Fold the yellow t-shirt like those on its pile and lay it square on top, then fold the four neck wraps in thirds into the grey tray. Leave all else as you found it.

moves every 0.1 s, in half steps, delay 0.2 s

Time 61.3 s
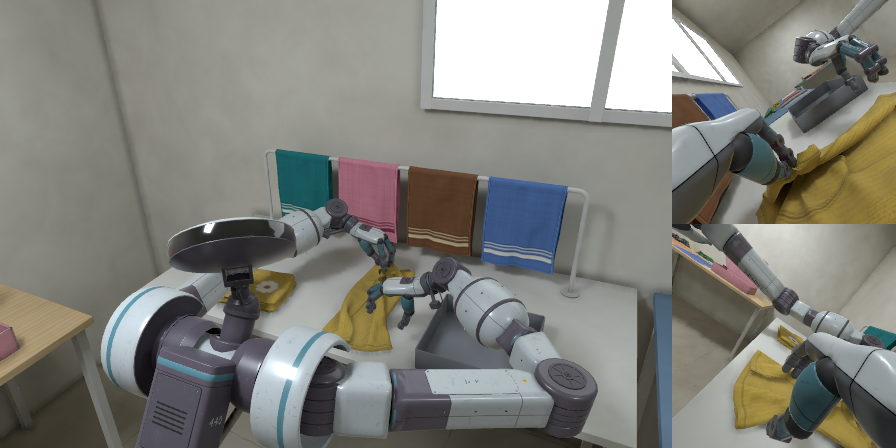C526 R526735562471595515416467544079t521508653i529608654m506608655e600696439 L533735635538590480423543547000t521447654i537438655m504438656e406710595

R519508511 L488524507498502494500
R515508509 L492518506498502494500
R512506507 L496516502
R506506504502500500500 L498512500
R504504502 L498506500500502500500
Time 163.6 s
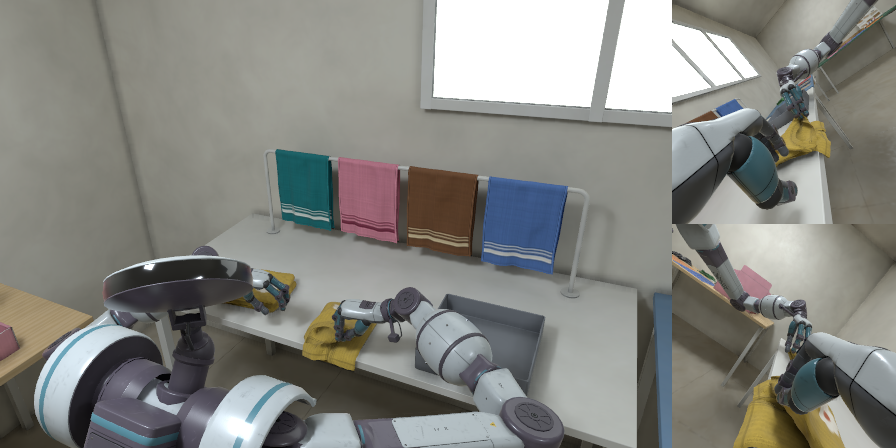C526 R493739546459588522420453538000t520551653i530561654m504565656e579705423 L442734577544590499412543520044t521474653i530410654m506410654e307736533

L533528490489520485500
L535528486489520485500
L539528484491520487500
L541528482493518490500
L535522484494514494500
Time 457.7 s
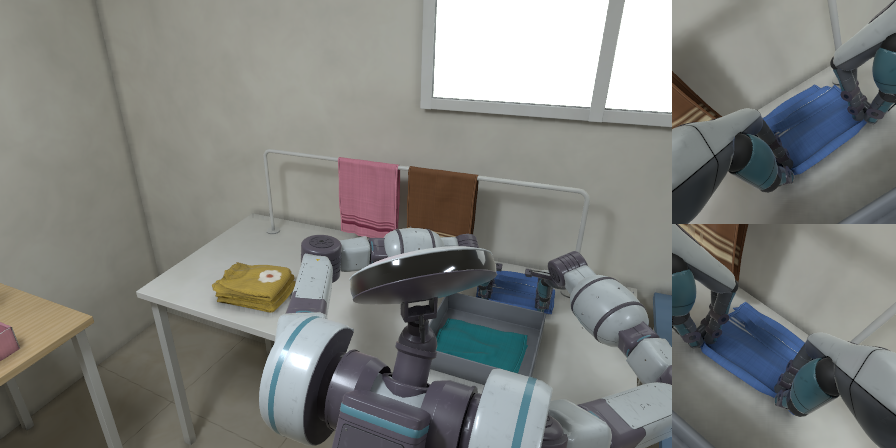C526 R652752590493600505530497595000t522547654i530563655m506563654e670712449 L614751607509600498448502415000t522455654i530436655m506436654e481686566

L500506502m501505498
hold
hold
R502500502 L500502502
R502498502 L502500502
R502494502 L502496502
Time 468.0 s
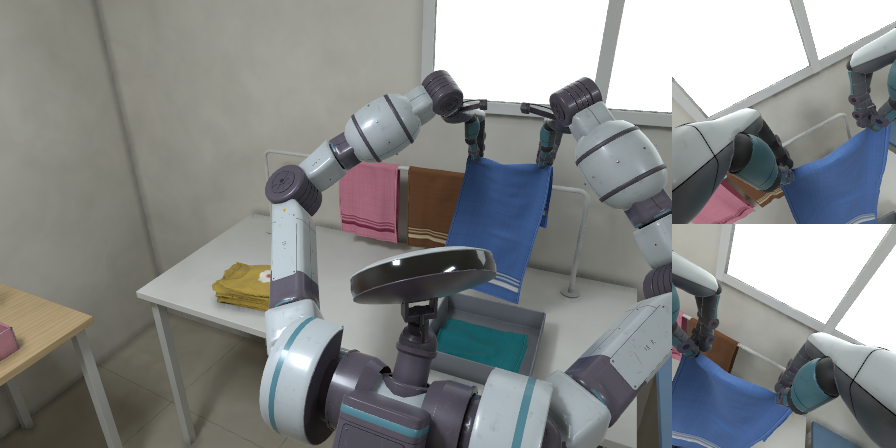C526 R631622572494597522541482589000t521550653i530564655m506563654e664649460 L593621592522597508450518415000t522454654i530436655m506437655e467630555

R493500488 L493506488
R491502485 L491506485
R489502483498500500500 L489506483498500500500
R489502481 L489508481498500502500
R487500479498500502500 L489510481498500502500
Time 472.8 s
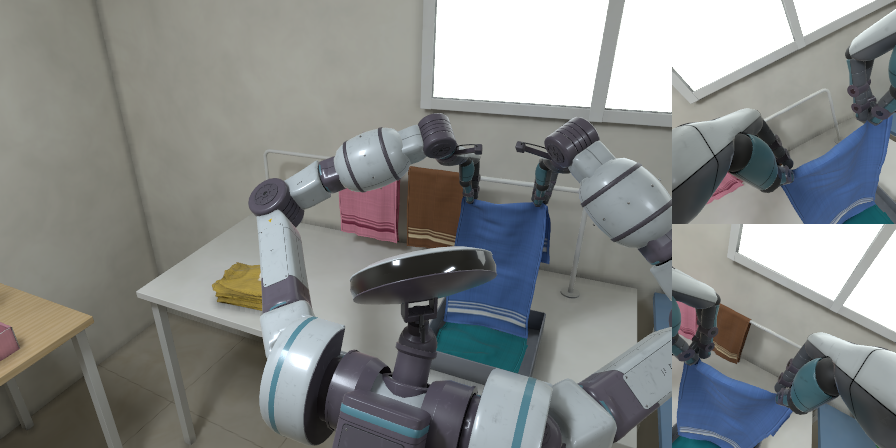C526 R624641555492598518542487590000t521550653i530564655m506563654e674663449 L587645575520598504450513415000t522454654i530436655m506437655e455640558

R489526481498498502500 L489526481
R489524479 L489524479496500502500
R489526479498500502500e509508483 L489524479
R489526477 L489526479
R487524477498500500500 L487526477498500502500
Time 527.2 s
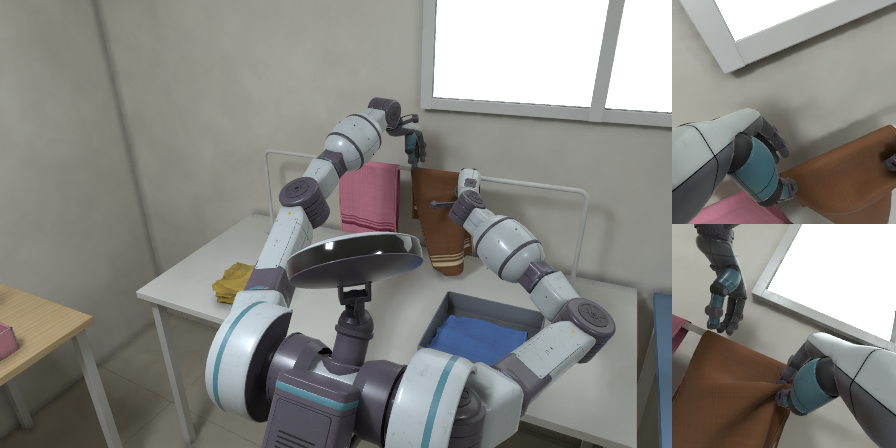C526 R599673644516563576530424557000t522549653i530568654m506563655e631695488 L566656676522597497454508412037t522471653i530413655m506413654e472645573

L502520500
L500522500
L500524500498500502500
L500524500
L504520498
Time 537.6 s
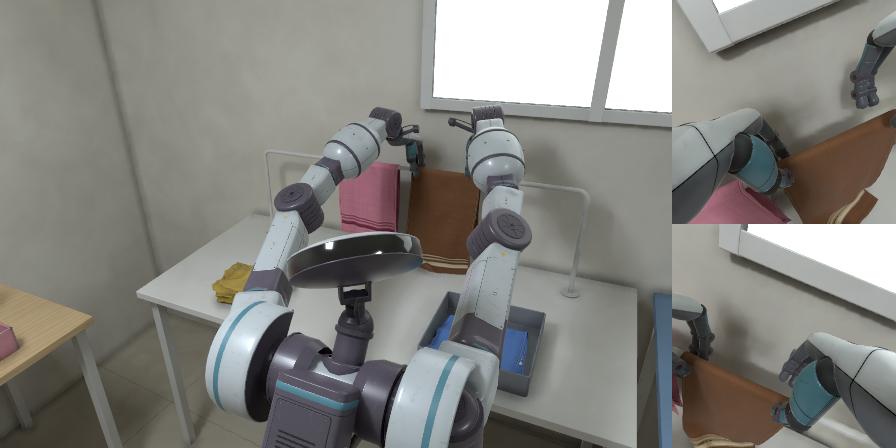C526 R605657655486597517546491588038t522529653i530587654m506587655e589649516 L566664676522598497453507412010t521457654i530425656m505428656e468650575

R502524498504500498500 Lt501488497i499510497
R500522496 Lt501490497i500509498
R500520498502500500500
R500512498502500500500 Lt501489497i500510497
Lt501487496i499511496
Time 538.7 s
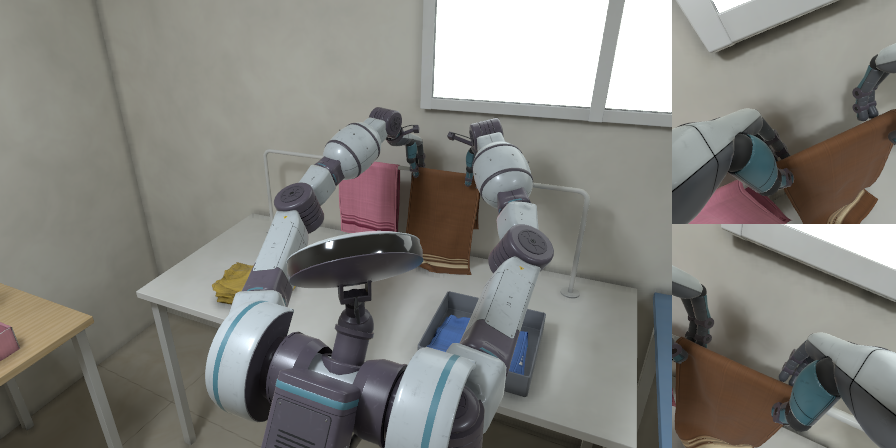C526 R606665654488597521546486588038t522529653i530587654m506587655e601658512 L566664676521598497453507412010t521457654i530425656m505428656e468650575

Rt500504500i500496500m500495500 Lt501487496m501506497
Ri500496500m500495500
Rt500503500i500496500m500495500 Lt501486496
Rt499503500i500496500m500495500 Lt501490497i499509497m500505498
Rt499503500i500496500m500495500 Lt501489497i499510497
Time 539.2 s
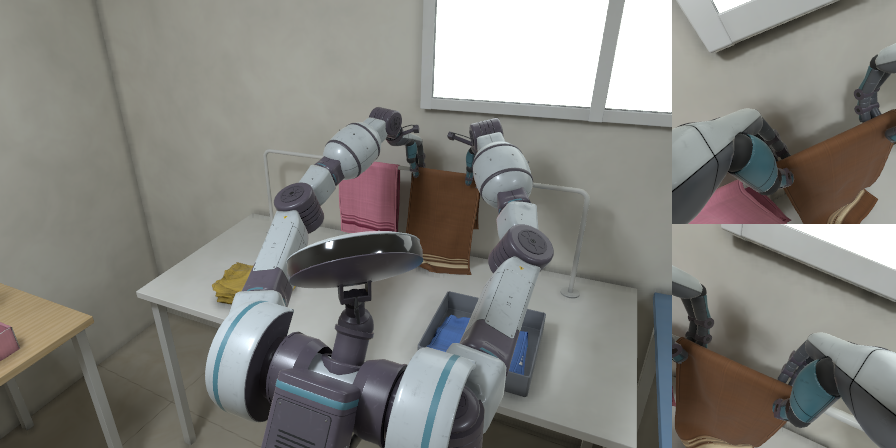C526 R606665654488597521546486588025t522535653i530581654m506580655e601658512 L566664676521598497453507412010t521457654i530425656m506428655e468650575

Rt500503500i500496500m500494500 Li500509497
Rt500504500i500495500m500494499 Lt501488497i500510497
Rt500504500i500495500m500493499 Lt501492498i500508498m501504498
Rt500504500i500494500m500493499
Rt500504500i500493499m500493499
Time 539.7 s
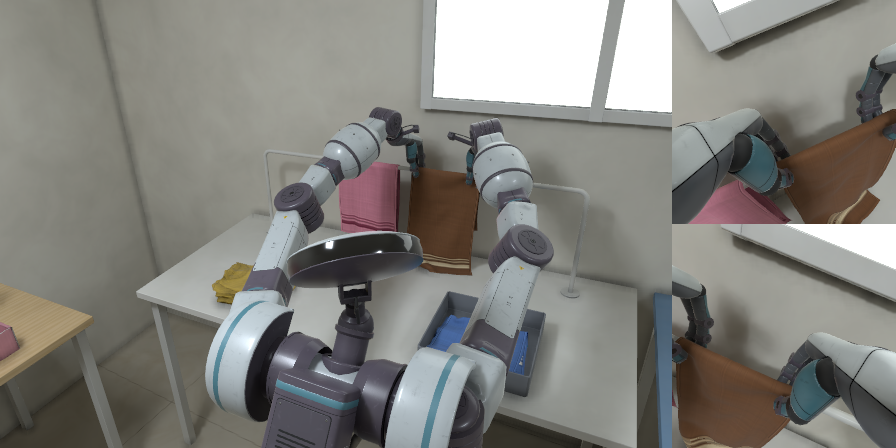C526 R606665655488597521546486588015t521540653i530576655m506573656e600658512 L566664676522598497453507412010t521457654i530425656m505428656e468650575

Rt500505500i500497499m500498498
Rt500506500
Rt500504499i500493498m501494498
Rt501508497i499490497m501492497
Rt501512496i499487497m501490497
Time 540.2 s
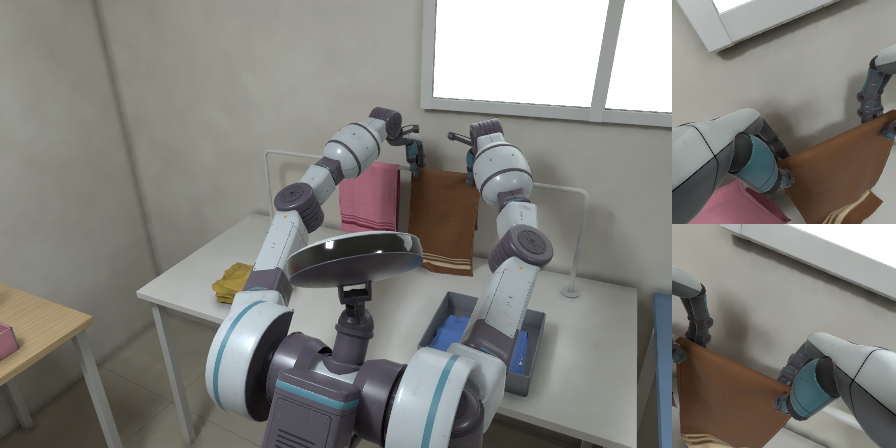C526 R606665655488597521546486588011t521542654i530575656m505572656e600658512 L566664676522598497453507412010t521457654i530425656m506428656e468650575

hold
hold
Ri500488496
hold
hold
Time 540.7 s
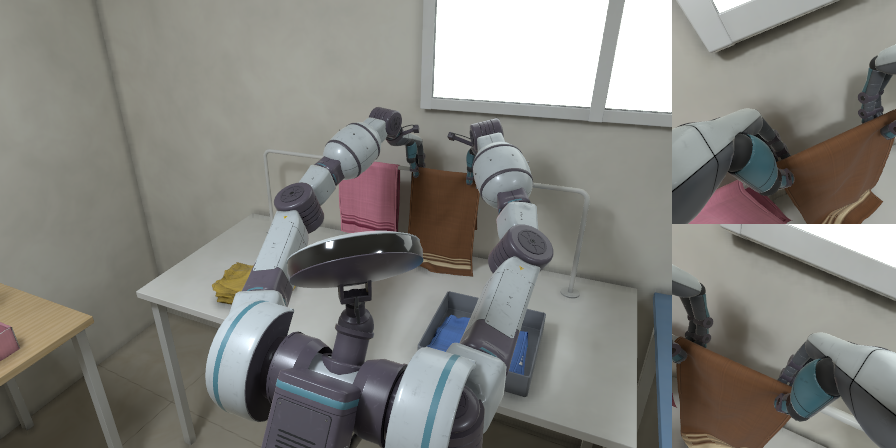C526 R606665655488597521546486588010t521542654i530574656m506571656e600658512 L566664676522598496453507412010t521457654i530425656m506428655e468650575

hold
hold
hold
hold
hold
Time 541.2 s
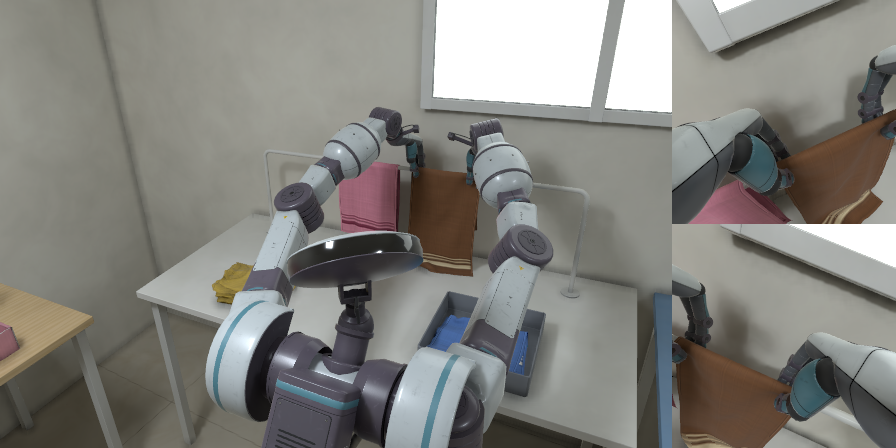C526 R606665655488597521546486588010t521542654i530573656m506571656e600658512 L566664676522598496453507412010t521457654i530425656m506428655e468650575

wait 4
R498494496 L498494498
R498490498 L498492498
R498488498 L498490498
R496486496 L498488498t501490497m500505498
R496484496 L498486498t501488497i499509497
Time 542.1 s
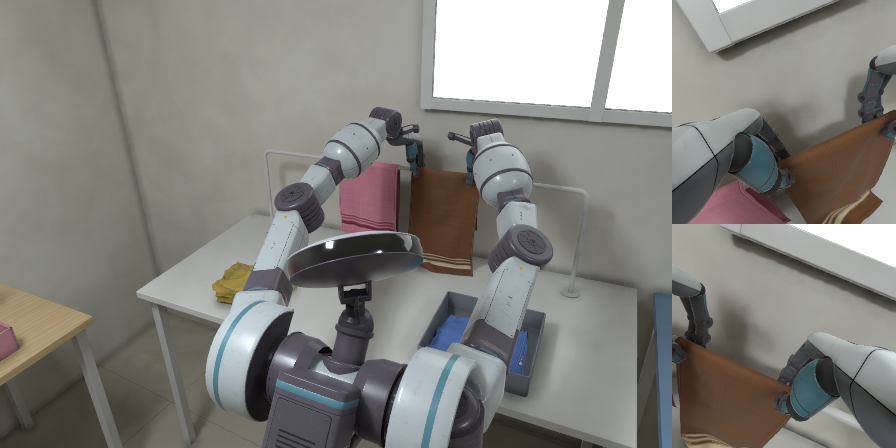C526 R606665655488597521546487588010t521541654i530573656m506570656e600658513 L566664676521598496453507412010t521458654i530425656m506428655e468650575

L498484496t501487496
R496482494 Lt501485496i500509497m500505498
R496480494 L498482496t501484496i500510497
R496480494
R496480492t502515496m500492496 L496482494t501482495
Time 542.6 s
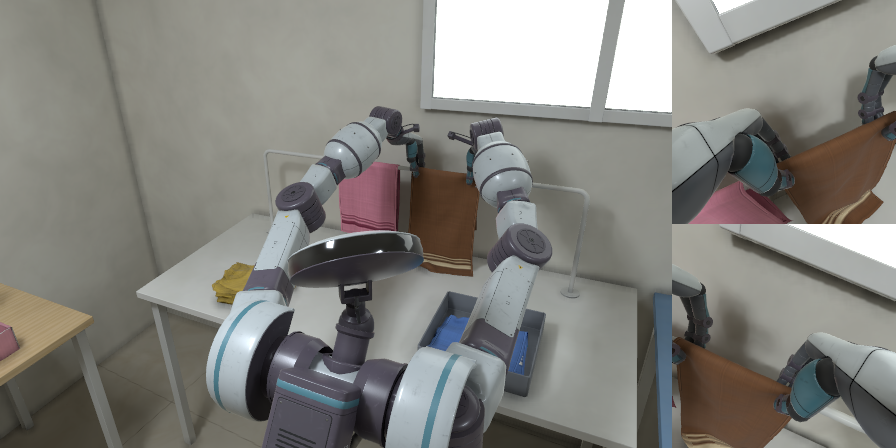C526 R606665655488597521546487588011t521540654i530573656m506570656e600657513 L566664677521598496453507412011t521459654i530427655m506429655e468650575

R496482492 L496482494m501506498
R496482492 L496482494m501506497
hold
R498484492 L496486494
R498488494 L496486494
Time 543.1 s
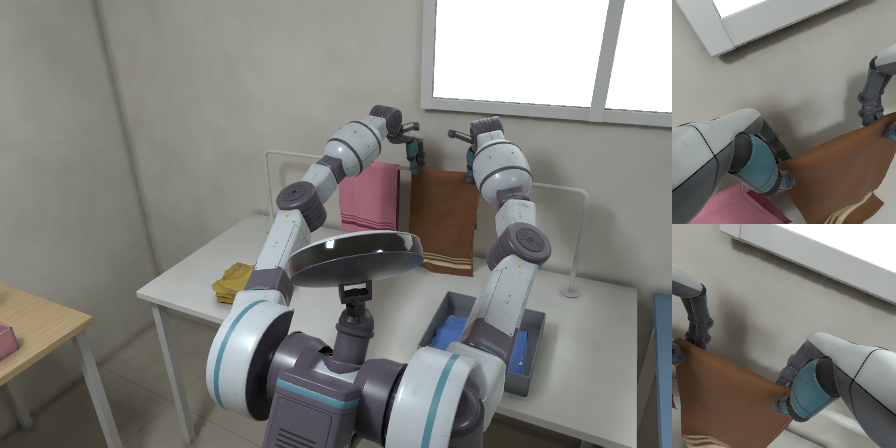C526 R606663655488597521546487588013t520539654i530572656m505572657e599656513 L566663677521598496454507412013t520461655i530427656m506428656e469649575

hold
Rt501514497i500493498 L498492496
R502506498t500507498i500498500m501491497 L498498498
R502510500 L500508502t501493498i500503499m500508497
Lt500497499i500502499m500506498
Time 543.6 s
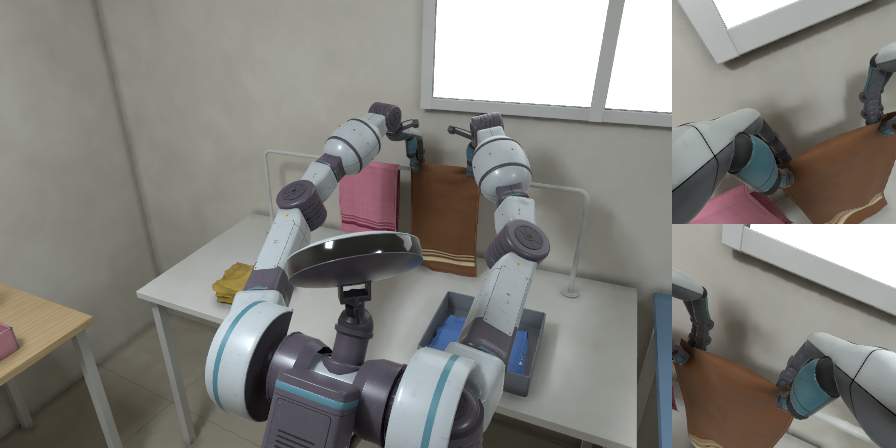C526 R606659655488597522546485588001t522547652i530566654m505571656e598655513 L566659676522597497453508412003t521453653i530432654m506426656e470648574

R500508498 L498508500
hold
R500506500 L498506502
hold
R500506498m500493497 L498506500
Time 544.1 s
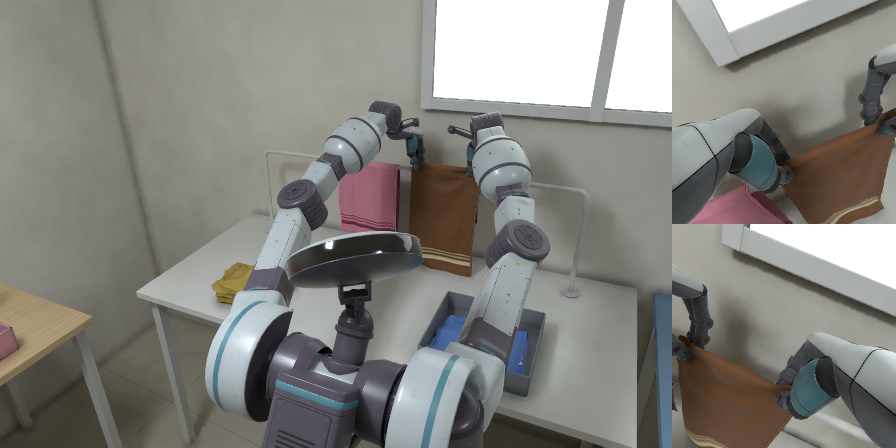C526 R606659655488597522546485588000t521548652i530566654m506571657e598655513 L566659676522598497453508412001t521451652i530432654m506428656e470647574

R500506498t501504499i500497499m500493497 L498504500
R500504498t501505499
Ri500496499 L498504500t501496499
Rt501507498i499495498m500493497 L498502500
R502506498t501508498i499494498m500492497
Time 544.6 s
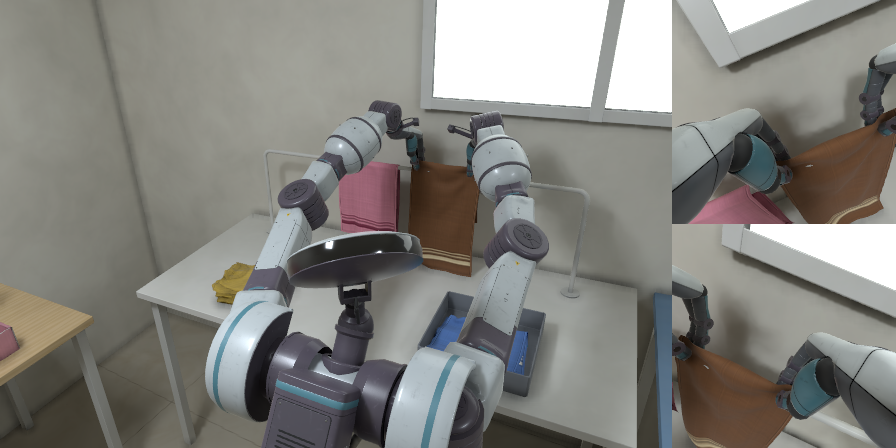C526 R606659655488597522546486588000t521548652i530566654m506569656e598654513 L566659676522598497453508412000t521451652i530432654m506429655e471647574

L500502498t500495499
R500506498 L500500498i500503499m500505498
R500506498t502509497i500494498m501493497 Lt501494498i500504499
Ri500493498 L500500500t501493498
R500506500 Lt501492497i499506498m500505498
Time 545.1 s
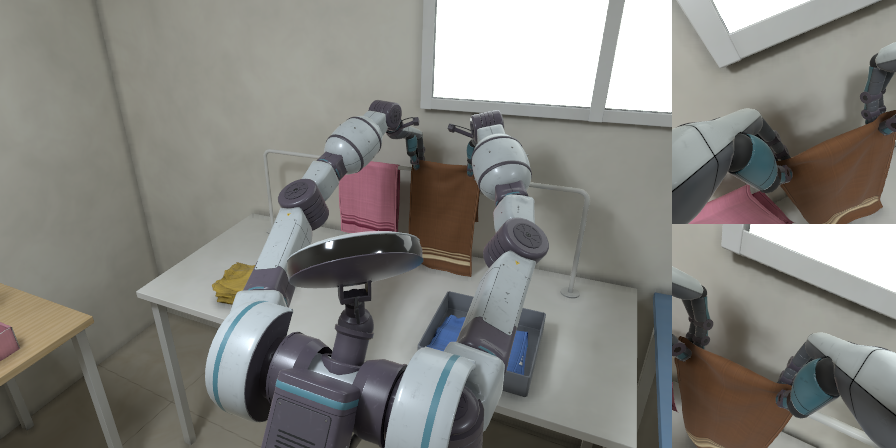C526 R606658655488597522546486588000t521548653i529566654m505567656e597654513 L566658676522598497453507412000t522451653i530432654m506429655e471647574

R500504500 L500500498
Rm500493497 L498498498
Rm500495498 L498498500m501505498
R502504498 L500498500
R502504500 Lt501495499i500503499m501503499
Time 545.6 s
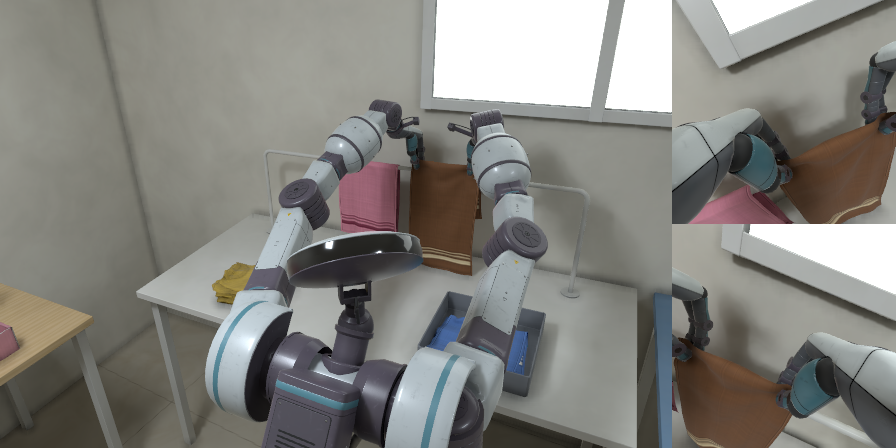C526 R606658655488597522546486588000t521548653i530565655m506563654e597653513 L566658676522598497453507412000t521450652i529432654m505430655e472647573

R502502500 L500498498t501497499i500502499
Rt501508498 L500498500m500502499
Rt501507498i500495498 L500498500
R500500500t501506498i500496498m500498499 L500498500t500498500i500502500
R500498500t501504499i500497499 L500496500
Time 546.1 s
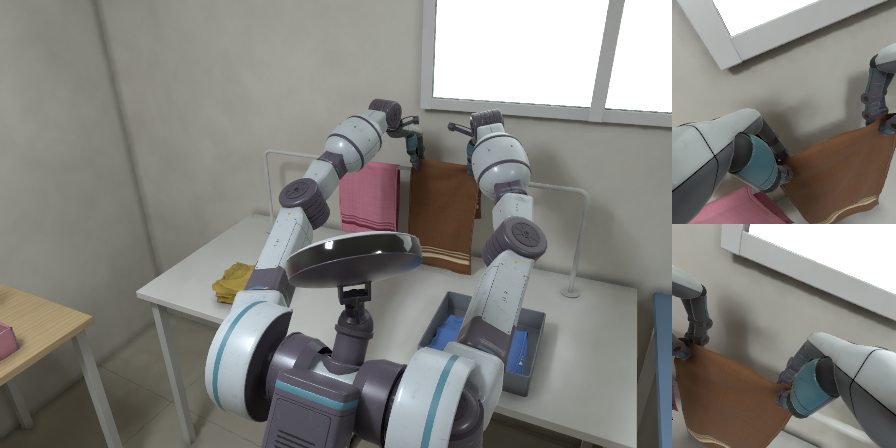C526 R606657654488597522546486588000t521548653i530565655m506563654e597653513 L566657676522598497453507412000t521450652i529431654m506432654e472646573

hold
R500496500 L500496500t501497499
R500496500 Li500503499
L500498500
hold
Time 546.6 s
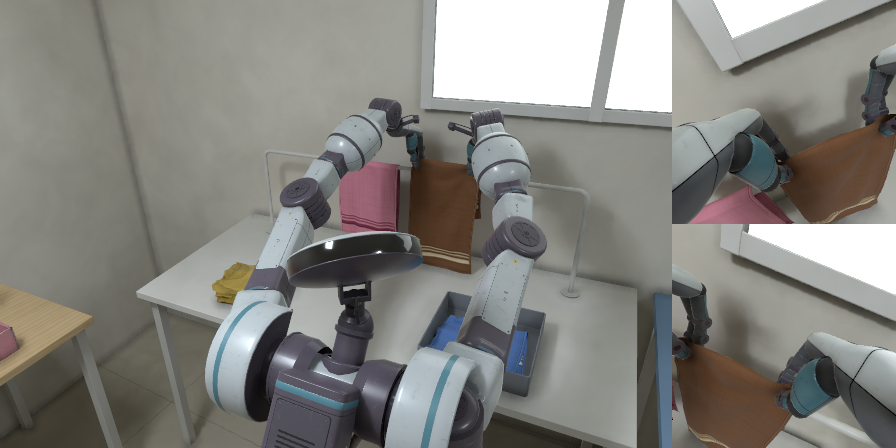C526 R606657654488597521546486588000t521548653i530566655m506563654e596653513 L566657676521598497453507412000t521450653i529431655m506433654e473646573

hold
hold
hold
R502500500
hold
hold
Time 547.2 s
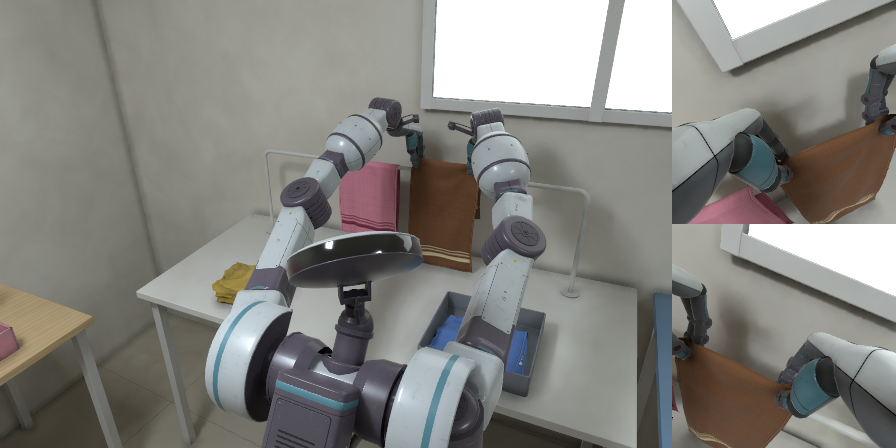C526 R606657654488597521546486588000t521548653i530566655m506563654e596652513 L566656676522598497453507412000t521451653i530432654m506433654e473646573

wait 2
R500496500 L500494498
R500490500 L500490498
R498486498 L498486498502500498500
R498482496502500498500 L498484496504500498500e484488501
R498480496 L496480496504500498500
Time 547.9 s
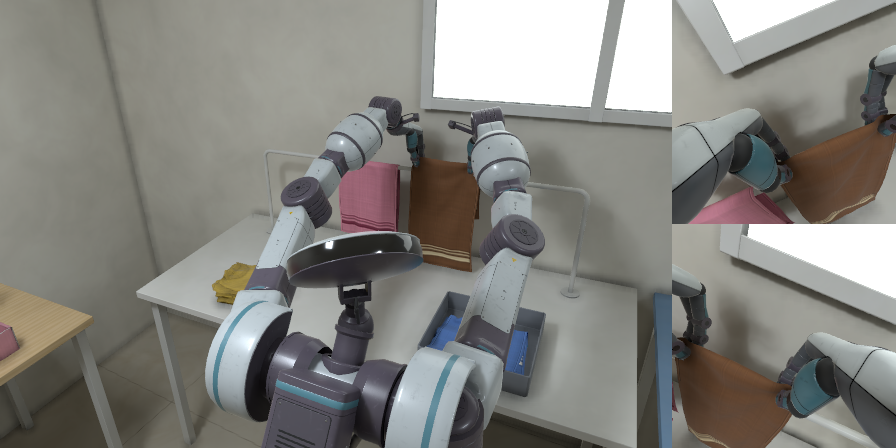C526 R606656654488597521546486588000t521548653i530566655m506563654e595652514 L566655676522598497453507412000t521451653i530432654m506433654e473645573

R498478496 L498476494504500498500
R496474494500500498500 L496474494504500498500m500501500
R494474494 L494474492504500498500
R494472492502500498500 L492472492506500498500
R495470490 L495468490506500496500
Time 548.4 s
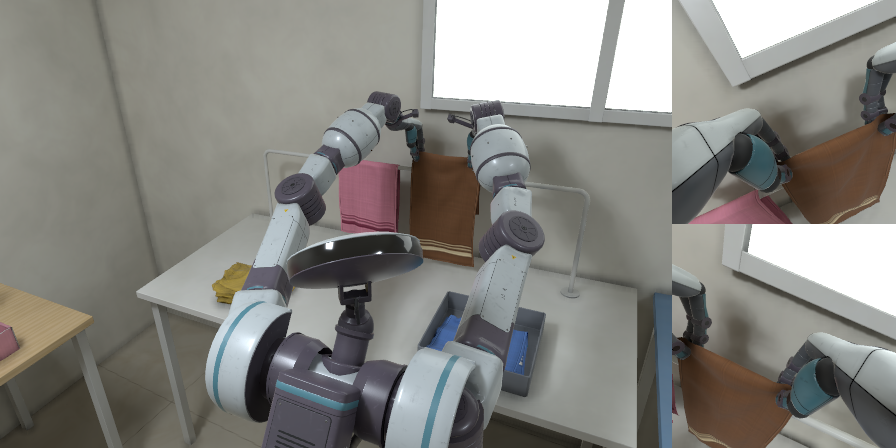C526 R605650653489597522546485588000t521548653i530566655m506563654e594649513 L565649675523597501454512412000t521451653i530432654m506433654e469642573

R495468486502502498500 L495468486506500496500
R493466486502502498500 L493466484506500498500
R491464481504500496500e521486483 L489466479506500498500
R487462477 L487464477504500496500
R488462469504500498500 L486462471504500496500t500496499
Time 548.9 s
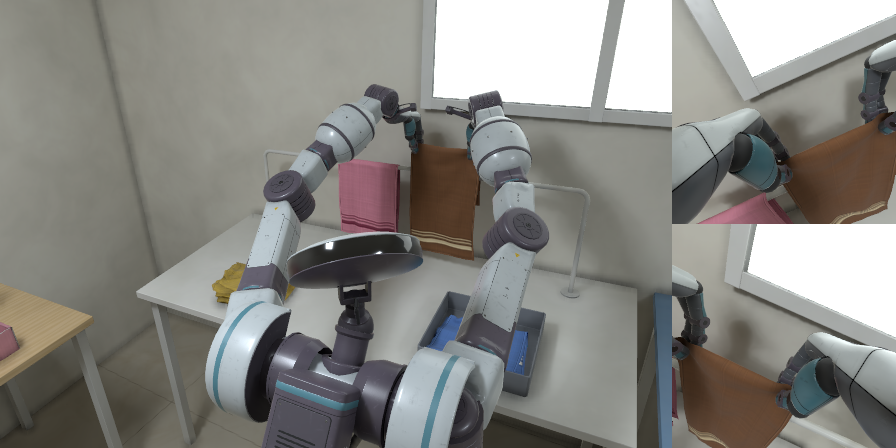C526 R604642651491597524546482587000t521548653i530566655m506563654e596646511 L564642672525597506454517413000t521451653i530432654m506433654e462640573

R484460467506500498500t501505499 L486458465504500498500i500503499
R488462463506500496500i499496498 L484462463504500498500e456482495
R486464461504498498500t501506498i499495498 L486466461504500496500t501495499m500502500e452484495
R484470459504498498500t501506498m501497499 L484470461504500496500t501495498i500504498m500502499
R484476461504500498500t501507498i500494498 L484474461504502498500t501494498
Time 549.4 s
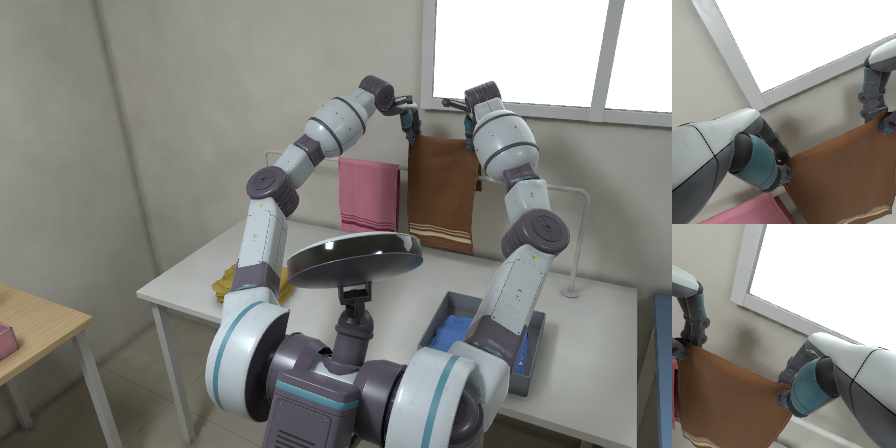C526 R600631642495595530546476586000t521548653i530566655m505563654e605644505 L560630663528595511455523414000t521450653i530432654m506433654e451637573

R488482461502500498500t501508498i500493498 L488480463502502498500t501493498i500506498m500502499
R492486461t502510497i500492497m500496498 L490484463502500498500
R494488460e528494472 L494488460500500500500t501493498
R499488456e530498470 L499488454m500502499
R503488452e530500472 L505490450t501492497
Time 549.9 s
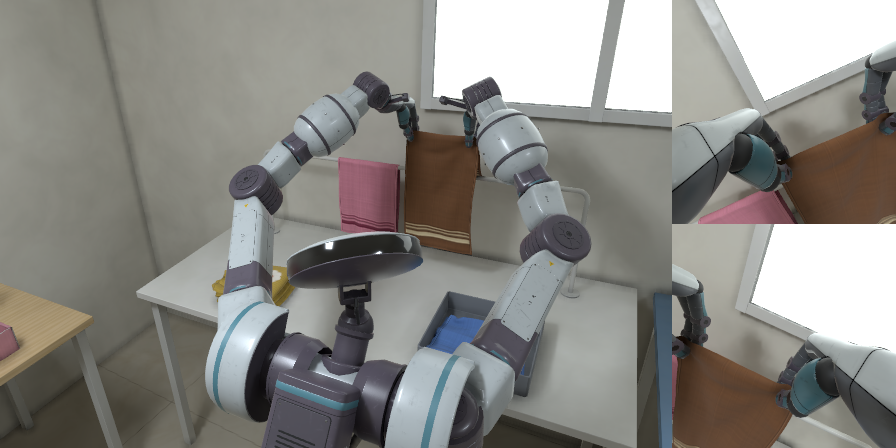C526 R597625631496594533545472585000t521548653i530565655m506563655e613645499 L556624653530594515456528415000t522450653i530432654m506434654e440635572

R507492450 L509490450
R513494449498500502500 L511492451
R513494449 L515492449498500502500e494484492
R515494451 L515496449e494484492
R517494451 L517496449t501491497i499507498
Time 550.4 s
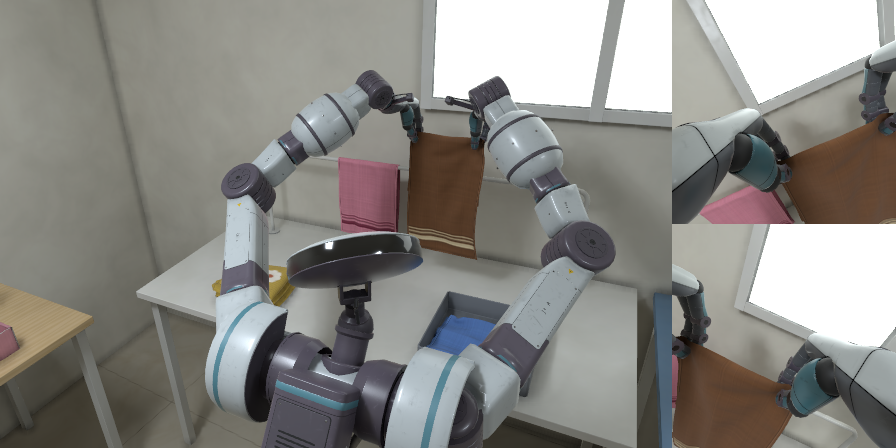C526 R598623619496594533545473585000t521548653i530566655m506562654e622645490 L558622641530594515455527415000t522450653i530432654m506435654e435633571

R517498453496500502500 L517498455
R519500457 L519498457496502502500
R520500459496498502500 L520502459e516502503
R522500459 L524500459e522510507
R526500460498500502500 L526502460498500502500e522504503
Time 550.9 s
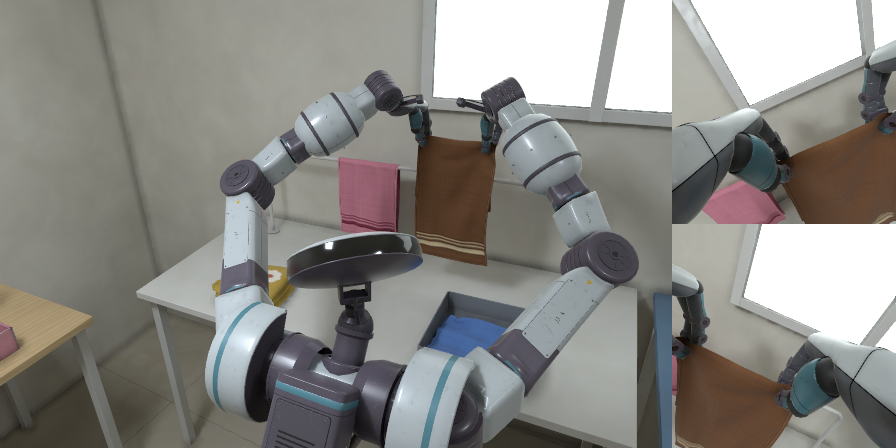C526 R603622606495595532545474585000t521548653i530566655m506562654e630647482 L562621627529595513455526414000t521450652i529432655m506435654e435630570

R529502458496500502500 L527502458496500502500
R529502458 L527500458
R526500460e522502467 L529500458498500502500
R528502460498500502500e522502465 L528502460
R529502458496500502500e520504467 L530502460498500502500
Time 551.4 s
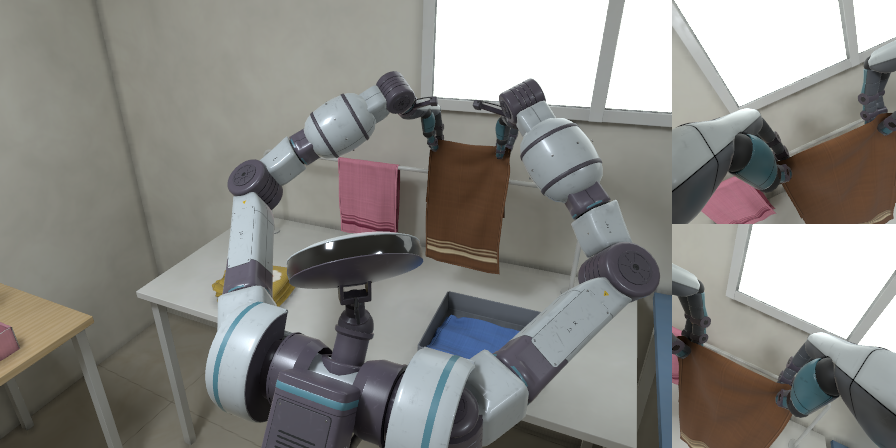C526 R610622594494595529545476586000t521548653i530566655m506562654e637649474 L570621615528595511454523414000t521450652i529432655m506435654e440630570

R529502458e518504471 L530502460496500502500
R528500460498500502500e518504469 L526500460
R524502461498500502500 L524500459
R522502461 L522500459498500502500
R520504463496500502500 L520504463
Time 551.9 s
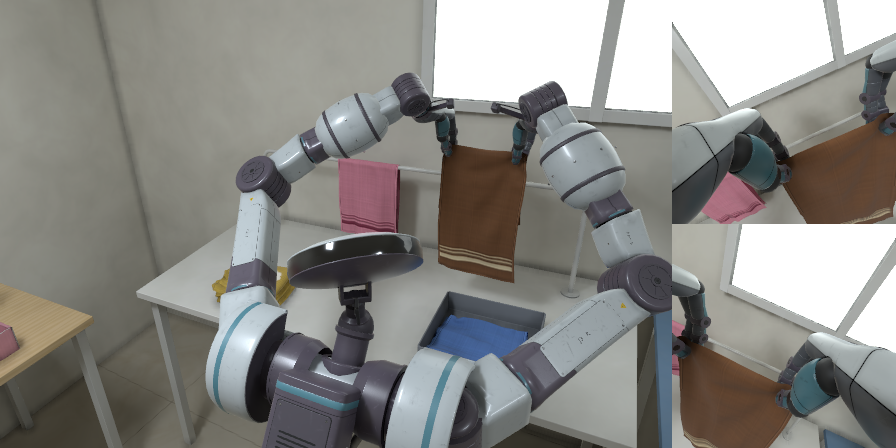C526 R618623583492596528546479586000t521548653i530566655m506562654e643651464 L577622604527596509455521413000t521450652i529432655m506435654e446628569

R520504465 L520504467
R518504469 L520506469498500500500e520502501
R518504473498500500500 L516504473e524514507
R509502483 L509502485498500502500e518512505
Le508508502
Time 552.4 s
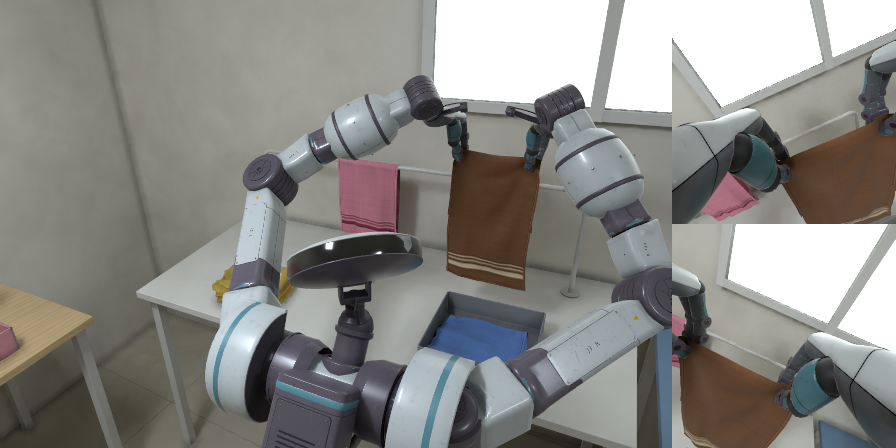C526 R623623574492596526546480587000t521548653i530566655m506562654e647653457 L582623595526596508455519413000t521450652i529432655m506435654e451626568

L500500500
hold
hold
hold
hold
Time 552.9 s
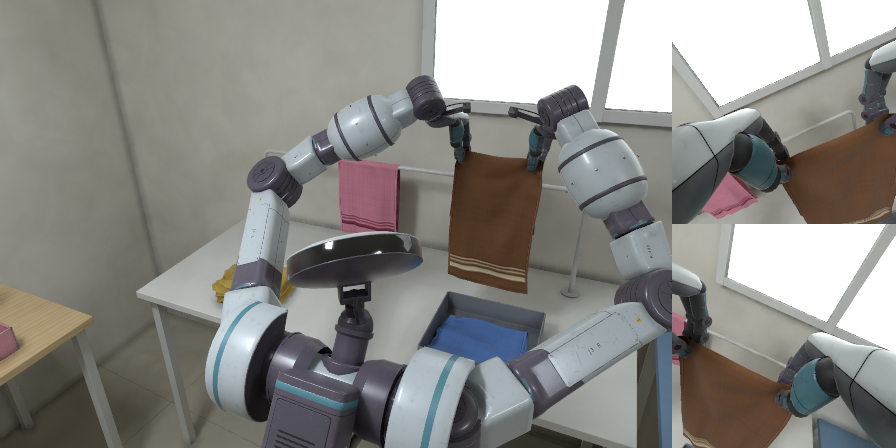C526 R624624572492596525546481587000t521548653i530566655m506562654e647653455 L584623593525597507454518413000t521450652i529432655m506435654e454628569

L502502500
hold
hold
hold
hold
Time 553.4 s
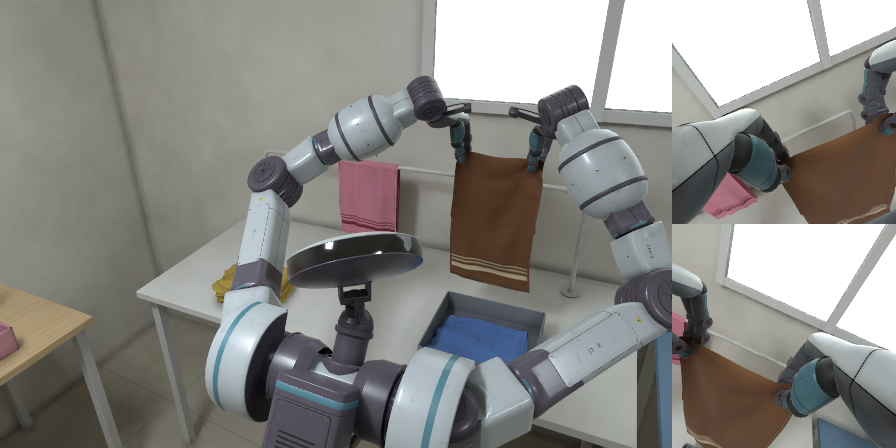C526 R624624572492596525546481587000t521548653i530566655m506562654e647653455 L584623593525597507454518413000t521450652i529432655m506435654e454628569

hold
R507502490 L505502490
R511504481 L511502481
R513504477498500502500 L513502477
R513502479 L513502479
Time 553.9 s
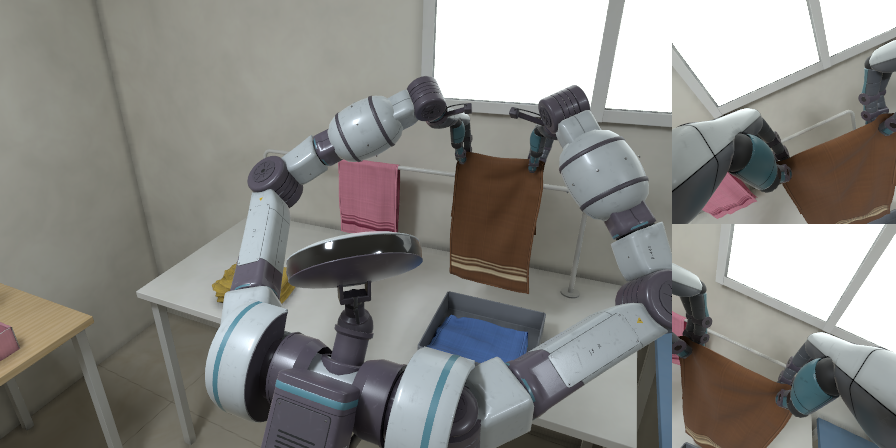C526 R625624571492596525546481587000t521548653i530566655m506562654e648654454 L584624592525596507454518413000t521450652i529432655m506435654e454628569

R511502483 L509504483498500500500
R507504486 L507504486
R505504490 L507502488
R504502492 L505502490
R504500494 L502500494
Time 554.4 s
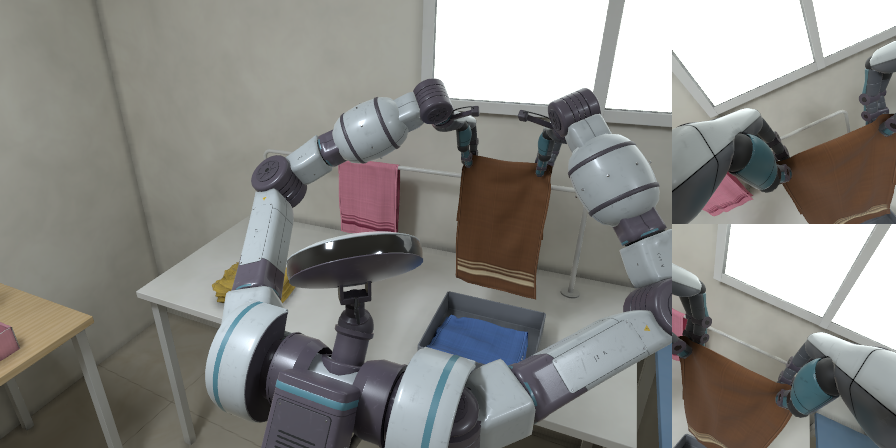C526 R627625566491597524546482587000t521548653i530566655m506562654e650655450 L587624587525597506454518413000t521450652i529432655m506435654e457628568

hold
L500500500
hold
hold
hold
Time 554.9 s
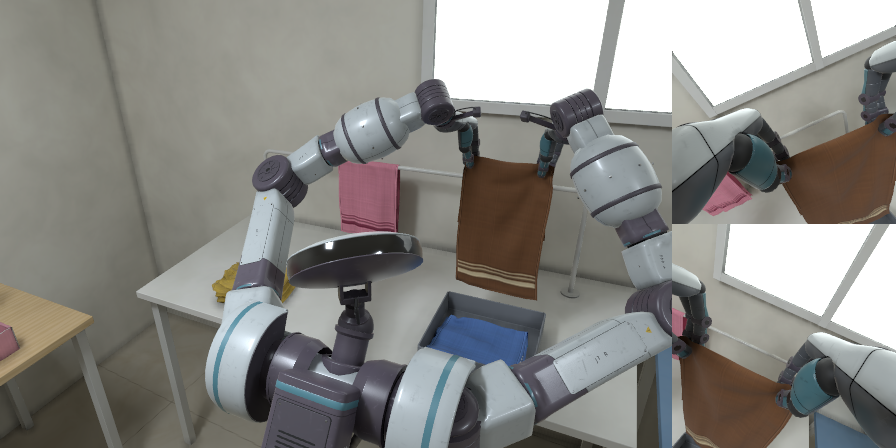C526 R628625565491597524546482587000t521548653i530566655m506562654e650656449 L588625586525597506454518413000t521450652i529432655m506435654e457628568

hold
hold
hold
hold
hold
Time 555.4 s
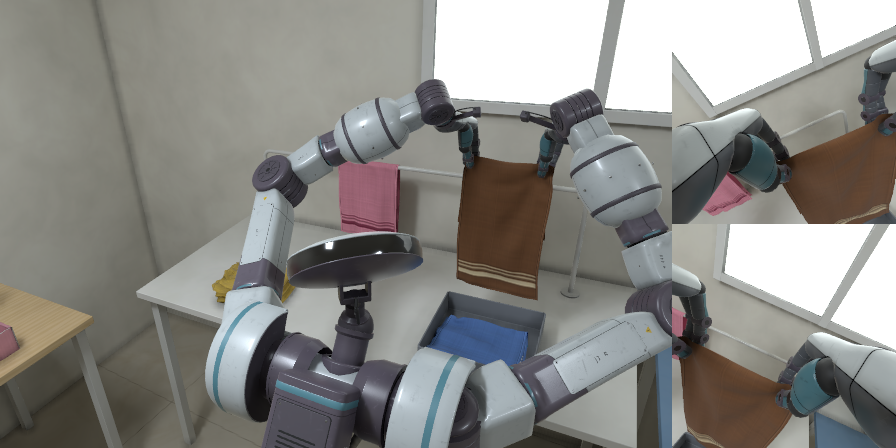C526 R628625565491597524546482587000t521548653i530566655m506562654e650656449 L588625586525597506454518413000t521450652i529432655m506435654e457628568

R498504500 L500504500
R498508500 L500508500
R500514500498500500500 L498514502500500502500
R500518500 L498516502
R498520502 L498520500
R496522502498500500500 L498524500498500502500
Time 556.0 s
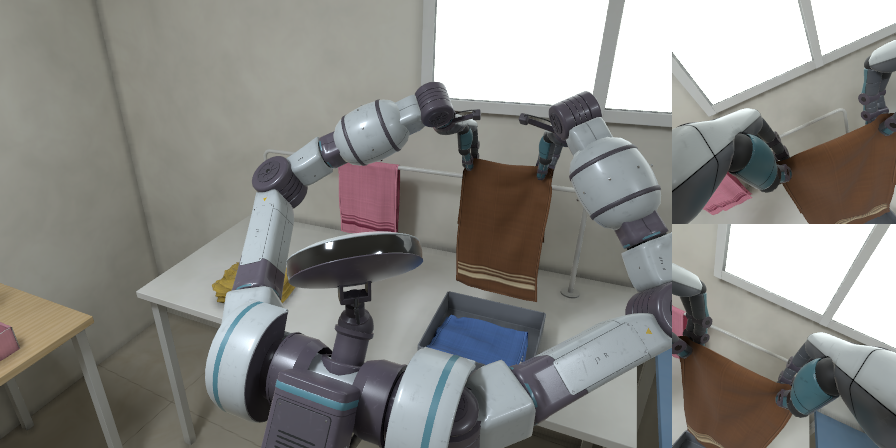C526 R628627565491597524546483587000t521548653i530566655m506562654e650657449 L588627586524597506454517413000t521450652i529432655m506435654e457628569

R496526500e505506490 L498528500e494506504
R496530500498500500500 L496530500500500502500
R496530498498500500500 L494530498500500502500
R494532498498500500500 L496532498
R496532498498502500500 L496532498498500504500
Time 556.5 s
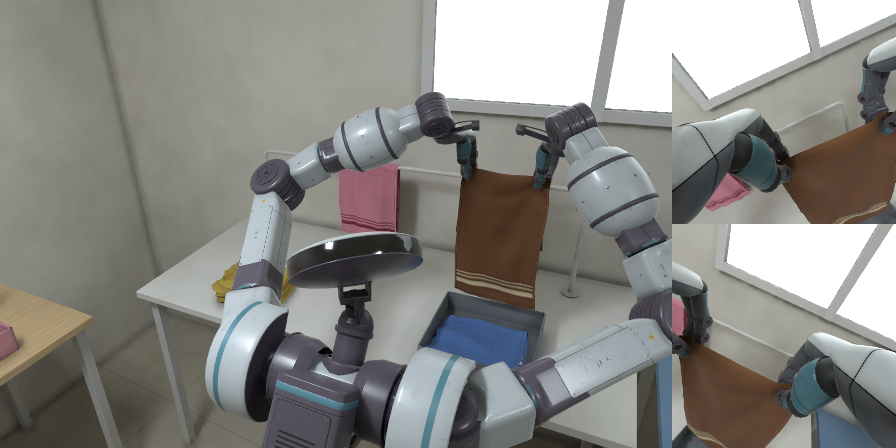C526 R627634565492597522546484587000t521548653i530566655m506562654e652659447 L587634586523597506454516413000t521450652i529432655m506435654e455631570

R496532496496502500500 L496532496
R496530494 L496530494
R496530496498500500500 L496530494500500502500
R494530494 L496530494e494508504
R496530492498500500500 L496530494498500502500e492502502
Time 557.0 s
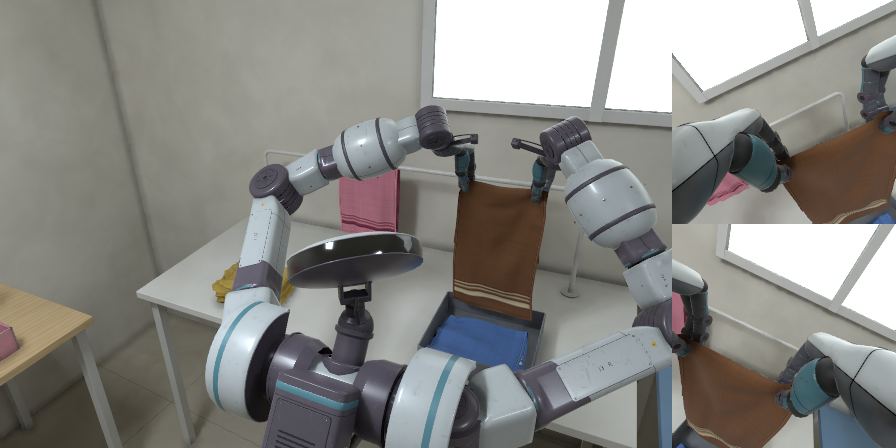C526 R626643563492598520547486587000t521548653i530566655m506562654e653664445 L586642584521598505454514413000t521450652i529432655m506435654e454635572

R497528490 L494528492498500502500e492508504
R495526490498498502500 L495526488
R493524488 L493524488498500502500
R493522488498500500500 L493520486
R493516486e503498486 L493516486
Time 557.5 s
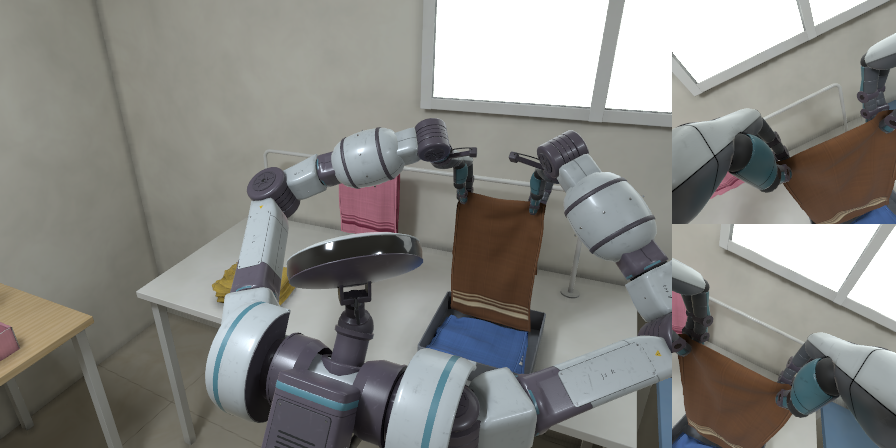C526 R624651561492598519546487588000t521548653i530566655m506562654e654668442 L584650582520598504454513412000t521450652i529432655m506435654e452637573

R491512483496500502500 L491512483498500502500
R489508479 L489508481
R489508479498500502500 L489508479496500502500
R489506479498500502500 L489508479
R489506479 L489506479
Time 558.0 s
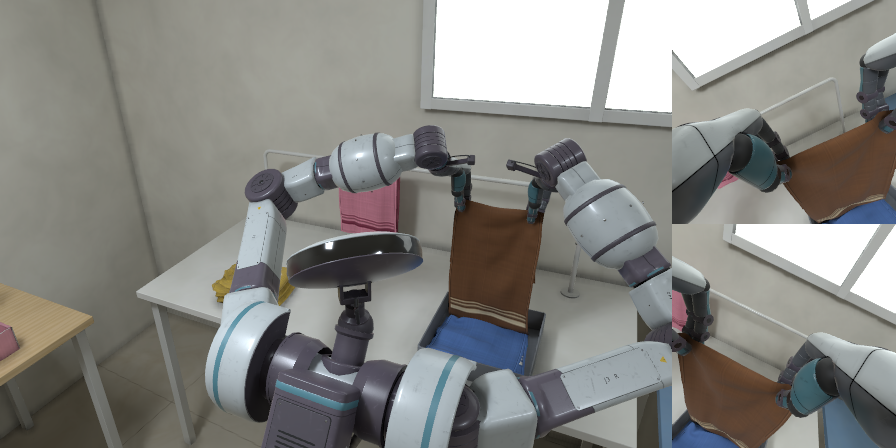C526 R622654556491598517546489588000t521548653i530566655m506562654e656669438 L582654577519598502453511412000t521450652i529432655m506435654e450639574

R487508479498500502500 L489506477498500502500
R487510479496500502500 L489510477
R489514479 L489514479498500502500e490498499
R491518481 L489518481
R491520481 L491518481498500502500
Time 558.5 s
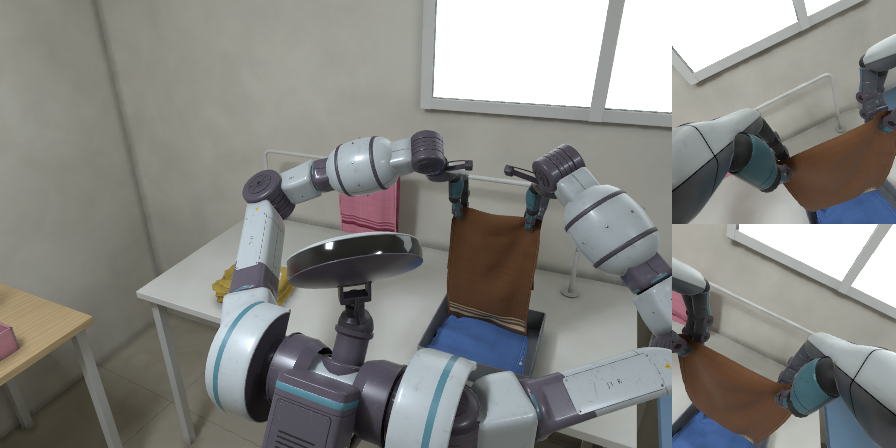C526 R619657550490598515547491588000t521549653i530566655m506562654e656670434 L579656571518598501453509412000t521450652i529432655m506435654e448640574

R489522481498500502500 L491522481
R491524481 L491524481498500500500
R491524481 L489524481498500500500
R489522479498500500500 L489522481498500502500
R487522479496500502500e503504480 L489522479498500502500
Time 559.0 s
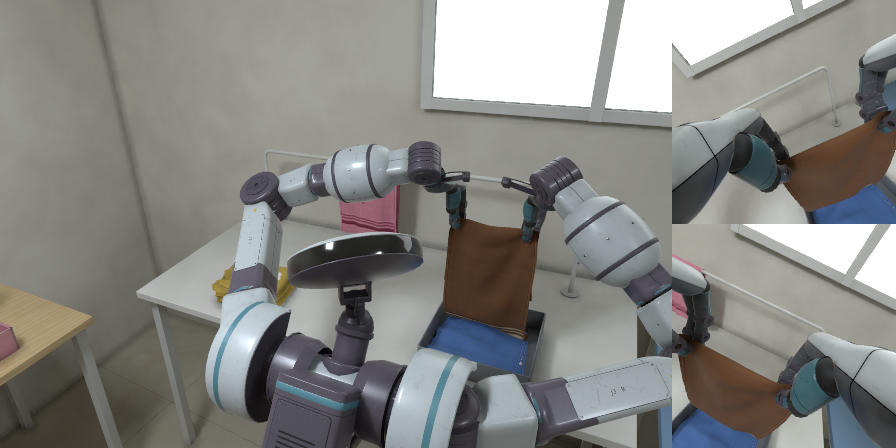C526 R616663545489598514547493588000t521549653i530566655m506562654e657673430 L576662566518598499453507412000t521450652i529432655m506435654e446641574

R489522479e503502476 L489524479
R491524479 L489524479498500502500
R489524479498500502500 L491526479496500502500
R489524479 L491524479e494500500
R489524479498500502500 L489524479498500502500e492502502
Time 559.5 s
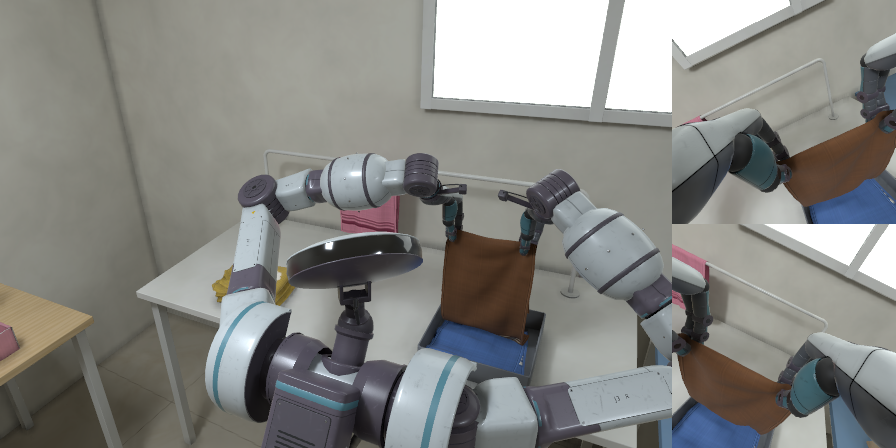C526 R613668540489599512547494588000t521549653i530566655m506562654e658675424 L573668561516599498454506412000t521450652i529432655m506435654e444643575

R489524479 L487522477498500502500e496506502
R489526479496498502500 L489526477e496510504
R489526479 L489526479498500502500e496506502
R489524479 L489526479
R489526477498500500500 L489526479498500502500
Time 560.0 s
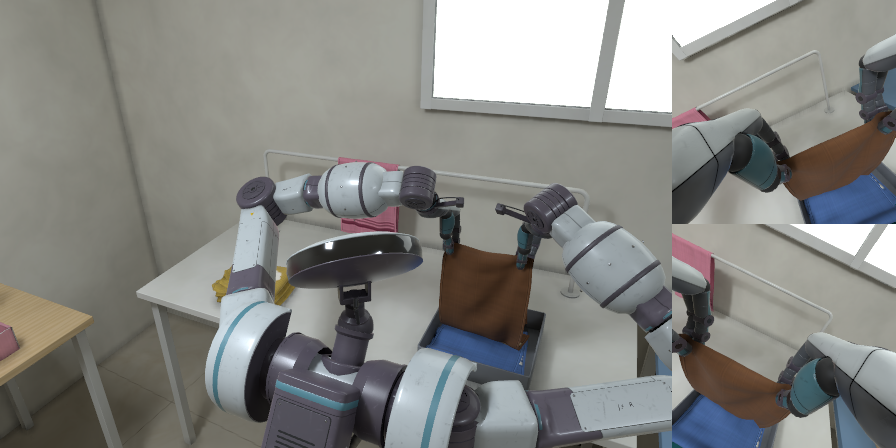C526 R610675534488599510546497588000t521549653i530566655m506562654e659677418 L570675555516599496454504412000t521450652i529432655m506435654e443645576

R489524477 L489524479498500502500
R489522481498500502500 L491522479
R495514490 L495514488
L498504496498500500500
R500500500
